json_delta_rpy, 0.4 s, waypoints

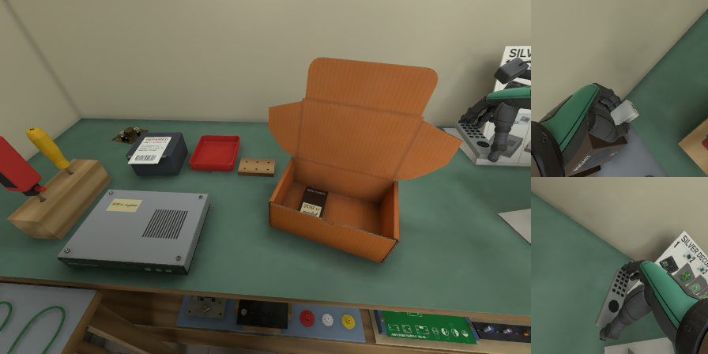R 631 -398 143, 2 0 -100, 100 -8 2, 96, tips 16 -23 118, 21 112 121, 4 112 122, -12 105 122, -28 103 103. L 326 659 177, -1 -5 -100, -21 -98 5, 30, tips 16 -26 124, 20 -73 125, 3 -71 126, -12 -69 122, -27 -70 109. Base. Head 7 34. Camera 161 10 438, 71 10 -70, 12 -99 -2

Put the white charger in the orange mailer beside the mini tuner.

{"right": {"position": {"x": -85.2, "y": 14.2, "z": 10.3}, "rotation": {"roll": 0.3, "pitch": 0.7, "yaw": 2.5}, "thumb": {"thumb_x": -1.9, "thumb_y": 9.8, "thumb_z": 2.7}, "index": {"index_x": -1.0, "index_y": -19.9, "index_z": 6.0}, "middle": {"middle_x": 0.1, "middle_y": -7.7, "middle_z": 1.7}, "ring": {"ring_x": -0.1, "ring_y": -0.2, "ring_z": 0.0}, "little": {"little_x": 0.0, "little_y": 0.2, "little_z": 0.1}}, "left": {"position": {"x": -46.8, "y": -101.7, "z": 20.9}, "rotation": {"roll": -0.9, "pitch": 0.8, "yaw": -21.7}, "grip": 0.16, "thumb": {"thumb_x": -2.3, "thumb_y": -22.1, "thumb_z": -7.0}, "index": {"index_x": 0.7, "index_y": 8.2, "index_z": -1.2}, "middle": {"middle_x": 0.8, "middle_y": 12.6, "middle_z": -4.1}, "ring": {"ring_x": 0.4, "ring_y": 3.8, "ring_z": -0.9}, "little": {"little_x": -0.1, "little_y": -0.7, "little_z": 0.0}}, "base": {"forward": 0.1, "left": 0.0, "turn_left": 0.0}, "head": {"pan": -0.1, "tilt": 0.0}}
